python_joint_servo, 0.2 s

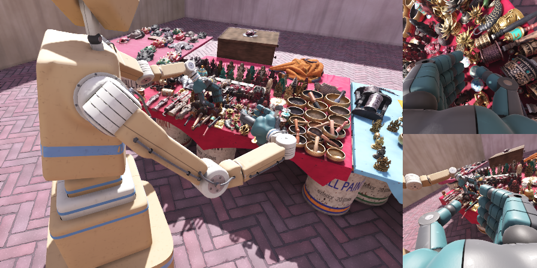R joints 50 16 61 100 -77 27, 696 6 650, 11 99 -7, 94 -12 -33, 42, tips 0 -36 180, 43 32 183, 14 32 183, -14 32 183, -43 32 183. L joints 47 46 43 80 -66 -20, 748 461 488, 51 -45 -73, -86 -26 -44, 28, tips 0 29 180, 43 -25 183, 14 -25 183, -14 -25 183, -43 -25 183. Torso joints 183. Camera 80 -767 1207, 35 74 -57, 91 -41 4
right.servo_j([0.877, 0.272, 1.071, 1.744, -1.350, 0.466])
right.gripper.move(0.042)
right.move_thumb(0.000, -0.036, 0.180)
right.move_index(0.043, 0.032, 0.183)
right.move_middle(0.014, 0.032, 0.183)
right.move_ring(-0.014, 0.032, 0.183)
right.move_little(-0.043, 0.032, 0.183)
left.servo_j([0.812, 0.796, 0.753, 1.388, -1.160, -0.349])
left.gripper.move(0.028)
left.move_thumb(0.000, 0.029, 0.180)
left.move_index(0.043, -0.025, 0.183)
left.move_middle(0.014, -0.025, 0.183)
left.move_ring(-0.014, -0.025, 0.183)
left.move_little(-0.043, -0.025, 0.183)
torso.move(0.183)

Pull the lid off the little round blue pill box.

right.servo_j([0.877, 0.272, 1.073, 1.744, -1.350, 0.467])
right.move_thumb(0.000, -0.035, 0.180)
left.servo_j([0.817, 0.795, 0.754, 1.371, -1.155, -0.325])
left.gripper.move(0.029)
left.move_thumb(0.000, 0.029, 0.181)
left.move_index(0.043, -0.025, 0.184)
left.move_middle(0.014, -0.025, 0.184)
left.move_ring(-0.014, -0.025, 0.184)
left.move_little(-0.043, -0.026, 0.183)
